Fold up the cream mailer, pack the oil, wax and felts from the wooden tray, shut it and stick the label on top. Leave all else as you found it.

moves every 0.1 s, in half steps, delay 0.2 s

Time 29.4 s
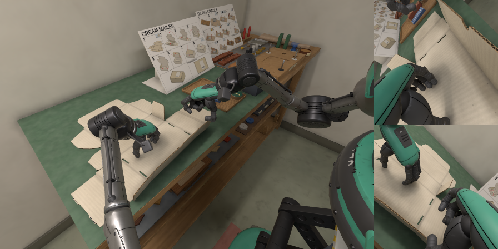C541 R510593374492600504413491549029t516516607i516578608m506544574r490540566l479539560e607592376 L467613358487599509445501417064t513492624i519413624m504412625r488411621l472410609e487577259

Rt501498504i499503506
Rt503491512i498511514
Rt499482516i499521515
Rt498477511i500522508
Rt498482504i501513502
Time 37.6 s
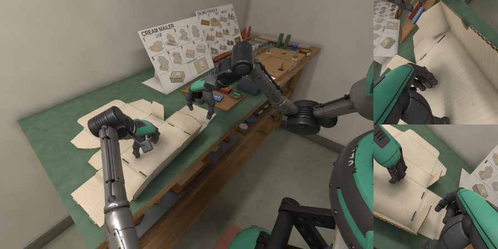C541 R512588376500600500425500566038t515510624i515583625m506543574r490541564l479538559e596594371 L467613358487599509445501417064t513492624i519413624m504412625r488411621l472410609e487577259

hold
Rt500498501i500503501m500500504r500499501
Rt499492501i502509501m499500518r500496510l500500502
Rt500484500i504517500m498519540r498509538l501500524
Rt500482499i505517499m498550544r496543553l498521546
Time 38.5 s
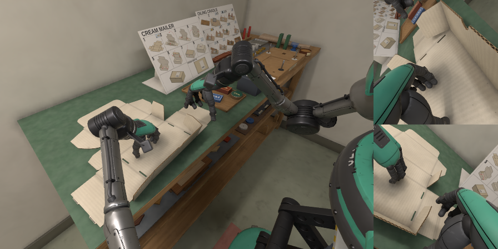C541 R512588376500600500425500566090t515490624i520604625m504588626r487577622l476562607e596594371 L467613358487599509445501417064t513492624i519413624m504412625r488411621l472410609e487577259

R493506504500498500500t500502501i500499500m500499499r500503499
R483508512501484501500
R471508522503470503500t500505501i500499500r500498500l500499501
R463508528503462503500t500503501i500502499m500499500r500497500l500498501
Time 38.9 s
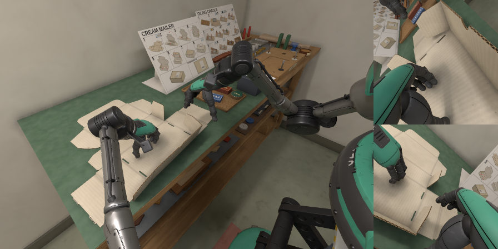C541 R512588376500600500425500566096t515488623i521603625m504605625r488605622l472603603e596594371 L467613358487599509445501417064t513492624i519413624m504412625r488411621l472410609e487577259

R461508530504460504500t500508502i501500500m500497500r500495500l500496502
R461510530506458503500t500504500i500501499m500495500l500499501
R461508530506458503500t500502500m500495500r500496500
R460508528504460504500t500501499m500495500r500497500l500498501
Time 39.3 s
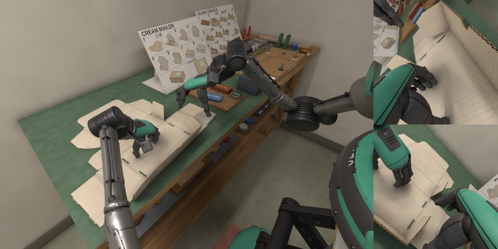C541 R506589381498600502411497546091t515494625i521598627m504602625r488601622l472600604e597592374 L467613358487599509445501417064t513492624i519413624m504412625r488411621l472410609e487577259

R461508530504460504500t500503499i500501498m500495500r500495500l500496502
R461508530504460504500t500504500i500497498m500495500l500496502
R461510530503460503500i500503499m500498500
R461510530503460503500t500510501i500502500m500496500r500497500l500496501
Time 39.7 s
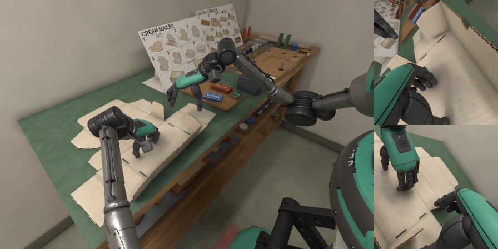C541 R499589386495600505402494518083t515498624i521596627m504596625r488596622l472597606e596589377 L467613358487599509445501417064t513492624i519413624m504412625r488411621l472410609e487577259

R461508530504458504500t500504500i500496499m500496500r500496500l500497501
R461508530504458504500t500503499i500491499m500495500r500495500l500496501
R461510530506460503500t500502499i500491499m500495500r500495500l500495501
R461510530506460503500t500504500m500495500r500495500l500495501
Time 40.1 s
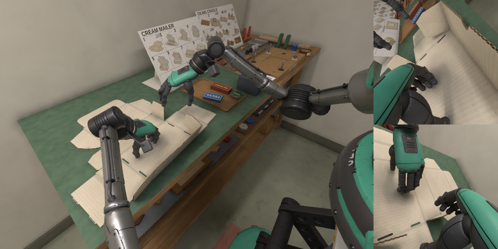C541 R492590392491599506401492489072t515506625i521594626m504591625r488591621l472592608e592584380 L467613358487599509445501417064t513492624i519413624m504412625r488411621l472410609e487577259

R461510527504460504500i500498500m500499500r500494500l500495501
R460510528504460504500t500509500i500496500m500498500
R461510530506460503500t500503500i501495500m500496500r500497500l500496500
R461510530506460503500t500504500i501494500m500495500r500496500l500496500
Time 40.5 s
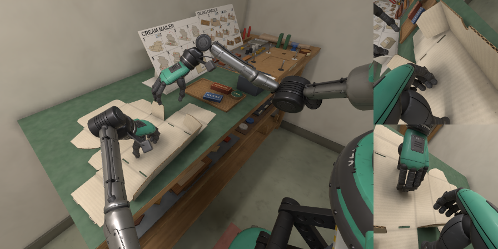C541 R485590397487599506409491460062t515508624i520586625m504586625r488585621l472586609e584578382 L467613358487599509445501417064t513492624i519413624m504412625r488411621l472410609e487577259

R464510529506462503500t500504500i500495500m500495500r500495500l500496500
R468514525504468501500i500495500m500495500l500497500
R472518521503474503500t500504500i500495500m500495500r500495500l500496500
R478524515501480501500t500504500i500495500m500495500r500496500l500496500
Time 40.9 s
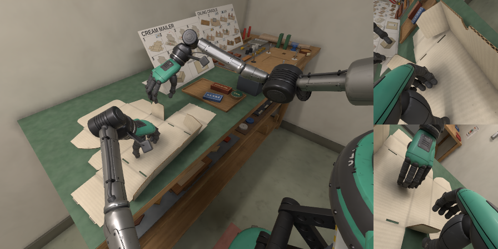C541 R478591402483598505424491436051t515514624i521579625m504581625r488579622l472581609e573568382 L467613358487599509445501417064t513492624i519413624m504412625r488411621l472410609e487577259

R482528510501486501500t500504500i500496500m500495500r500495500l500496500
R488534507503492500500t500504500i500496500m500495500r500496500l500496500
R492538503t500504500i500496500m500495500r500495500l500496500
R493538502t500504500i500496500m500495500r500496500l500496500
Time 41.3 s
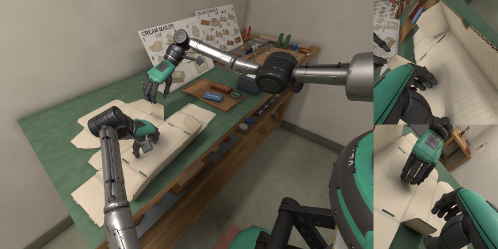C541 R475594405481598504435490425039t515519624i521573625m504574625r488574622l472576609e566559380 L467613358487599509445501417064t513492624i519413624m504412625r488411621l472410609e487577259

R493536502t500504500i500497500l500497500
R493526502t500503499i500499500m500499500
Rt500501500m500499500
Rt500504499i500499500
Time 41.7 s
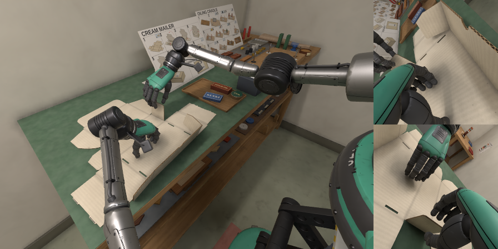C541 R474600405481598505436491424029t515524624i521569625m504568625r488569622l472571609e565560379 L467613358487599509445501417064t513492624i519413624m504412625r488411621l472410609e487577259

Rt501510498i500495499m500497499
Rt500501500i500500501m499500500
Rt499497501i500501500
R494508503
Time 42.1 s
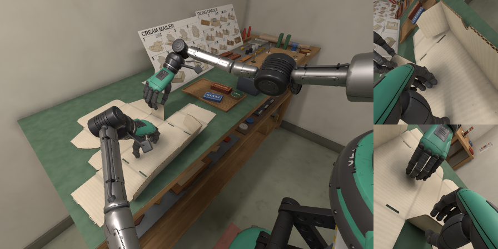C541 R474601404481598505435491424022t516529623i521567625m504567625r488568622l472570609e565560379 L467613358487599509445501417064t513492624i519413624m504412625r488411621l472410609e487577259

hold
R494510503
Rt500499500
hold
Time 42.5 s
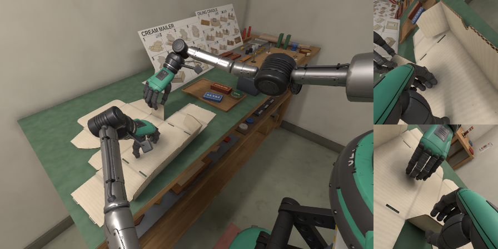C541 R474601405481598505435491424026t515527624i521567625m504567625r488568622l472570609e565560379 L467613358487599509445501417064t513492624i519413624m504412625r488411621l472410609e487577259

hold
R494518503t500503500i500497500m500498500r500497500l500497500
R493528502i499500500m501499500r500495500l500495500
R493526502t500501500i500500501m500498500r500498500l501498500
R494514503t500504500i500497500m500495500r500495500l501494500
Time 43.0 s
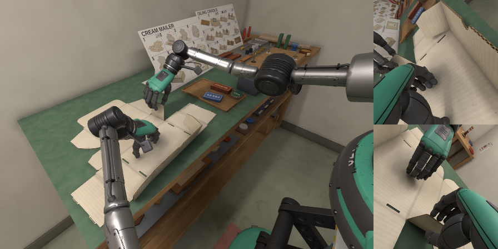C541 R474602404481598505435491424024t515528624i521566625m504566625r488567622l472569609e564560379 L467613358487599509445501417064t513492624i519413624m504412625r488411621l472410609e487577259

Rt500504500r500495500l500494500
Rt500504500i500495500m500495500r500495500
Rt500504500i500496500m500495500r500495500l500494500
Rt500504500i500496500m500495500r500495500l500494500
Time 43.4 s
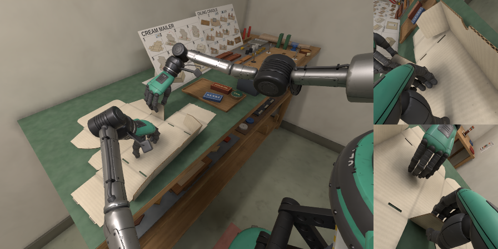C541 R474604404481598505435491424016t515532624i521564625m504562625r488561622l472562609e564560378 L467613358487599509445501417064t513492624i519413624m504412625r488411621l472410609e487577259

Rt500504500i500495500m500495500r500495500l500494500
Rt500504500i500496500m500495500r500495500l500496500
Rt500504500i500495500m500495500r500496500
Ri500495500m500496500
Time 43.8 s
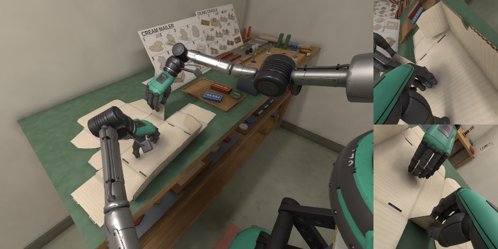C541 R474604404481598505435491424005t515536624i521558625m504555625r488555622l472555610e564560378 L467613358487599509445501417064t513492624i519413624m504412625r488411621l472410609e487577259

Rt500500499i500495500m501500500r500500499
Rt500506498i500499499m500498499r500498499l500497500
Rt501513496i500496498m500496498
Rt502519493i499493496m500494497
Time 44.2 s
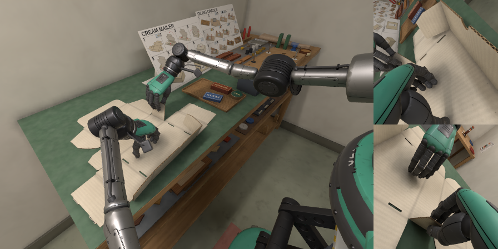C541 R474604404481598505435491424002t515536625i521553626m504553626r488553622l472553610e564560378 L467613358487599509445501417064t513492624i519413624m504412625r488411621l472410609e487577259

Rt502519493r501497499
R496506502m501494497
R498502496499500499500
R505496489
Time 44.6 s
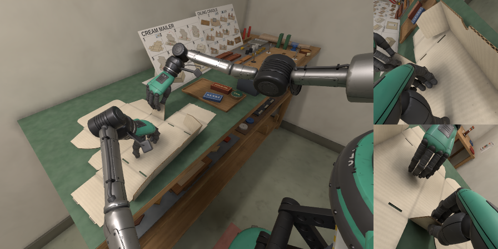C541 R474604404481598505436491424000t515539624i520552624m504553625r488553622l472550610e564560378 L467613358487599509445501417064t513492624i519413624m504412625r488411621l472410609e487577259

R509496484
R512496481498500496500 L496546493
R513498480
R515500478
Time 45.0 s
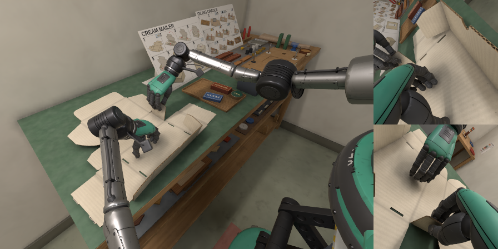C541 R475602402481598505436491424000t513539624i520552624m504553625r488553622l472550610e567564379 L467613358487599509445501417064t514492624i520413624m504412625r488411621l472410609e487577259

R515502478497500497500t506519493i500495498r500496498
R515506478
R516508477497500494500
R516512477
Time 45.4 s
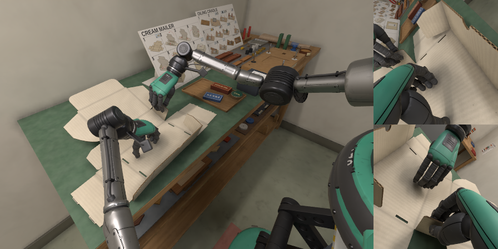C541 R478601398482598505436492424000t512539624i520552624m504553625r487553622l472550610e571569380 L467613358488599509444501417064t514492624i520413624m504412625r488411621l472410609e487577259

R516518477t508518493i500494498m500493497l503499500
R515522478497500494500
R515524481m500494497l508496498
R515526484497502494500
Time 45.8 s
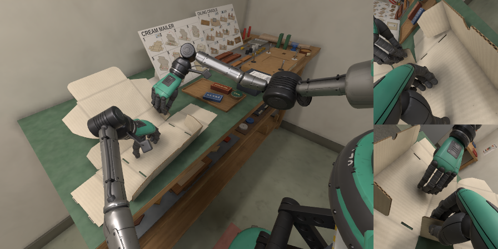C541 R481601393483598505436493424000t513539624i520553625m504552625r487552621l468553610e575574379 L467613358488599509444501417064t514492624i520413624m504412625r488411621l472410609e487577259

R515528487i500492497r500498499l502497498
R515528490497500494500m501495498r500499500l499498499
R515530490
R512532490
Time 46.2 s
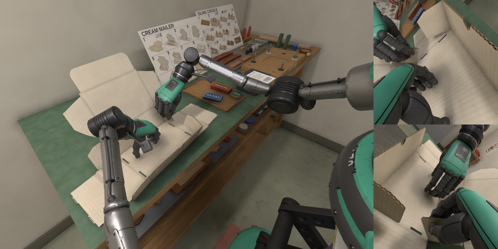C541 R485604390485599505435494424000t514540624i521553625m503552625r487551621l474551609e579577379 L467613358488599509444501417064t513492624i520413624m504412625r488411621l472410609e487577259

R508532491
R505532494497502497500
R503534497t505516494i499490496m501494497r500498499l499500500
R500534500498500496500
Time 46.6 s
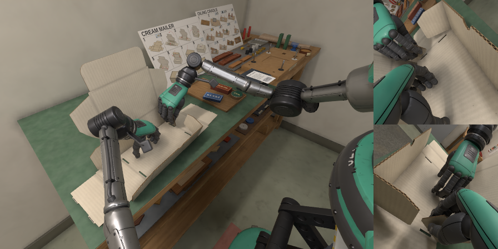C541 R487607388486599505436494424000t516540624i522554625m504552625r487551621l473550609e582580378 L467613358488599509444501417064t513492624i520413624m504412625r488411621l472410609e487577259

hold
hold
R496518504t502516494r501500500l500500501
hold
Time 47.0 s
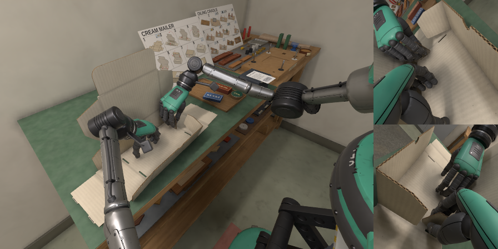C541 R488610387486599504436494424000t517541624i522554625m504552625r487550621l472550609e583582378 L467613358488599509444501417064t513492624i520413624m504412625r488411621l472410609e487577259

Rt501514495i499492497l500499500
R496522504t501512496i499493497m500495498
R496528504t500511496r500501500
R496534504t500510497m500496498l499501500
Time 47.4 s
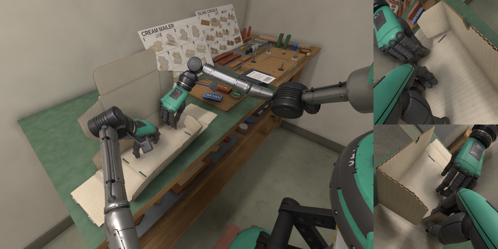C541 R488610387487599504436494424000t517541624i522554626m504552625r488550621l473549609e583582378 L467613358488599509444501417064t513492624i520413624m504412625r488411621l472410609e487577259

R495538506t500509497
R495538506t500508497i499494498l498501500
R495536506m500497499 L493548496
R495542506t499509497i499495498
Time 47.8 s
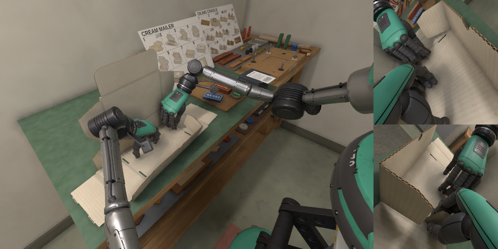C541 R488613387486599504436494424000t517540624i521554625m504551625r488551621l474549609e583582377 L467613358487599509444501417064t513492624i520413624m504412625r488411621l472410609e487577259

R495546506
R495548506
Rl499500500
Rm501497499r500501500 L491550497
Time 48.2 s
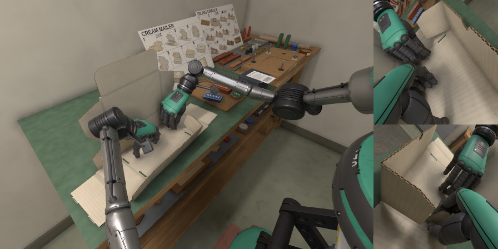C541 R488613387486599505436494424000t517541623i520555625m504552626r488552621l473550609e583582377 L467613358487599510444501417064t512492624i519413624m504412625r488411621l472410609e487577259

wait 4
R493550504
hold
hold
L491538497
L491526497t503503500i502499501m500499500
L493502499t503507500i502495501m500495500r500496500l500496499
L490478496493496499500t502504500i502499501m500498500r500499500l500499500
L481460479493482493500t500503500i501498501m500498500r500498500l500498499
L469456457494464486500t500499500i500501500m500501500r500501500l500501500
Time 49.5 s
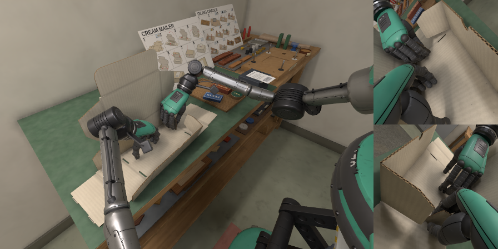C541 R488613387486599504436494424000t517541623i520555625m504552626r488552621l474550609e583583377 L467613357488599508445500417069t515495624i520410625m504411625r488410622l472408608e487577259

L463464438492452482500
L458470431492446479500t500498500m500503500r500503500l500501500
L454476435494446480500t500497500i500501500m500501500l500499500
L451482444497444480500t500490500i500505500m500503500r500504500l499500500
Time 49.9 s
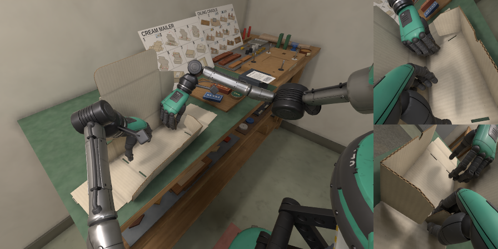C541 R488613387486599505436494424000t517541623i520555625m504552626r488552621l474550609e583582377 L463603348494600502464499407071t515496624i521410625m504410625r488409622l473411609e484576252

L446490449498442482500t500499500i500501500m500501500
L442496454501438482500t500491500i500506500m500504500r500504500l500502499
L438502458504434481500t500499500i500503500m500502500r500502500l500497499
L437506462505434483500t500498500i500502500r500504500l500501499
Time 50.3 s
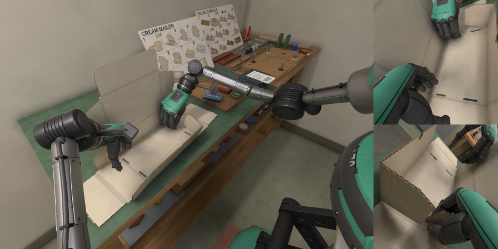C541 R488613387486599504436494424000t517541623i520555625m504552626r488552621l474550609e583582377 L455598335507600499503499400062t515490625i521413625m504412625r488413621l473414610e483575240

L435508470504438484500t501489499i500507500m500504500l499500499
R495548506 L436510475504442484500t501482497i500510499m500506499r500503500l499501499
L440520493502456489500t500502500i500501500m500502500l499493498e497496497
L444528513501470493500t499509501i500497500m500502500l499498498
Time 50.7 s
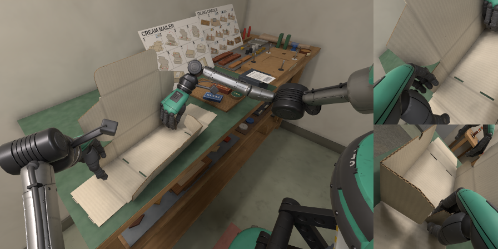C541 R488613387486599505436494424000t517541623i520555625m504552626r488552621l474550609e583582377 L444596326517598508547499412053t515485624i521418625m504415625r488418622l474419611e484576232

L459536535500486497500l499498498
L476540546
L504538542
L524530528
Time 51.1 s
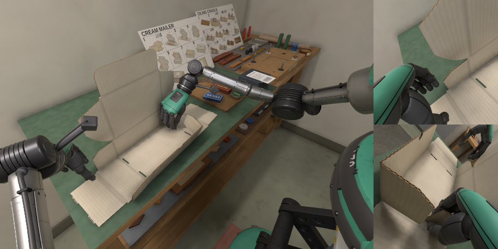C541 R488613387486599504436494424000t517541623i520555625m504552626r488552621l474550609e583582377 L434600327520597514566497425051t515486625i521420625m504419625r488419622l473418610e484576234

L538522506
L543514489500500500500
L548512484502496504500
L552514494503492508500i500502500
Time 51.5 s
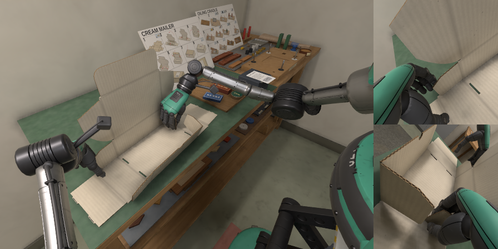C541 R488613387486599504436494424000t517541623i520555625m504552626r488552621l474550609e583582377 L439604332519597514566498425052t515486625i521419625m504420625r488419622l472417609e485578236

L555514505505490513500
L554514515505488515500
L550514525505488515500i501503501
L546514535506488514500
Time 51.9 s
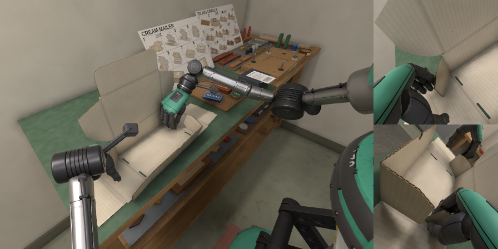C541 R488613387486599504436494424000t517541623i520555625m504552626r488552621l474550609e583582377 L450605330512598517570504429052t515487625i521418625m504420625r488419622l472417609e489582228

L540514543505488513500i501503500
L533514550505490513500
L520512557503494508500
L509510561500498503500
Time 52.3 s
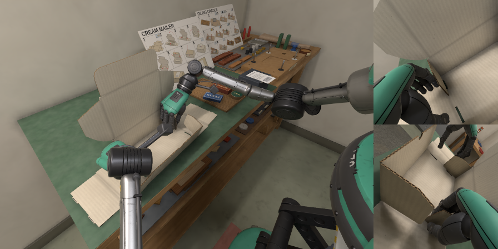C541 R488613387486599504436494424000t517541623i520555625m504552626r488552621l474550609e583582377 L460606335499598522575515436051t515487625i521420626m504420625r488419622l472417609e494587228

L496508562i500499500
L489508558
L487508540i500498500
L491508516
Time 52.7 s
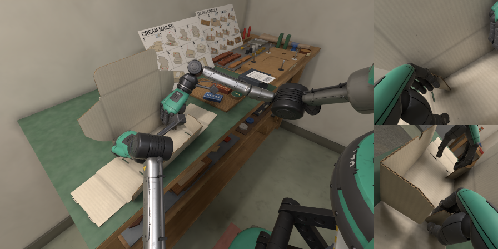C541 R488613387486599504436494424000t517541623i520555625m504552626r488552621l474550609e583582377 L464607346495597523576519438051t515487625i521422625m504420625r488419622l472417609e495590239

L497506486e495494479
L499502463m500499500
L496496452
L489490454
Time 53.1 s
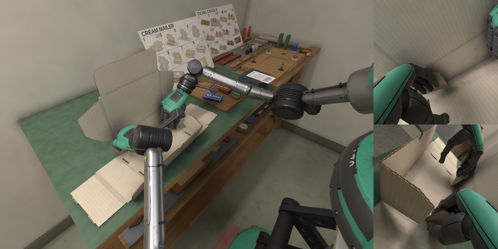C541 R488613387486599504436494424000t517541623i520555625m504552626r488552621l474550609e583582377 L463606349495597523576519438051t515487625i521420625m504421625r488419622l472417609e495590242

L480486457
L475480463
L478462465
L485450469
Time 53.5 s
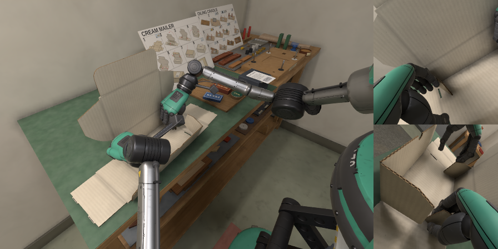C541 R488613387486599504436494424000t517541623i520555625m504552626r488552621l474550609e583582377 L463603339495597524576519438051t515487625i521420625m504420625r488419622l472417609e494588232

L490464482
hold
hold
hold
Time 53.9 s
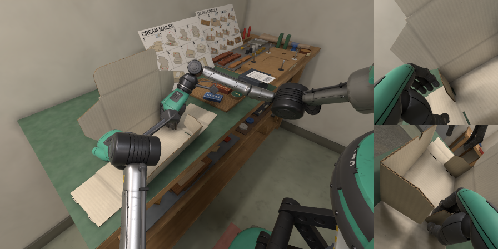C541 R488613387486599504436494424000t517541623i520555625m504552626r488552621l474550609e583582377 L460593332495597524576519438052t515487625i521420625m504420625r488419622l472417609e492584227

hold
hold
L490510507
L489514509
L488514510
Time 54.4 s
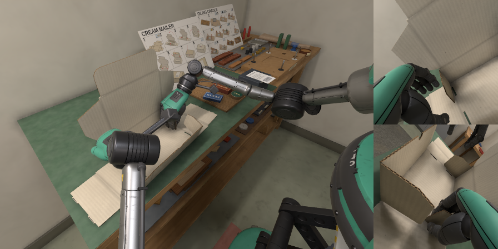C541 R488613387486599504436494424000t517541623i520555625m504552626r488552621l474550609e583582377 L460593332495597523576519438052t515487625i521420625m504420625r488419622l472417609e492584227

L489512509
hold
hold
hold
